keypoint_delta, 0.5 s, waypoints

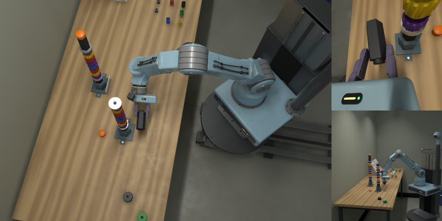R -107 1390 489, -8 50 -86, -100 1 10, 36. Base. Camera 2211, 1 94 34, 100 -1 0

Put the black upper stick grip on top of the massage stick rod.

R504391499485500500514513506 B500500500
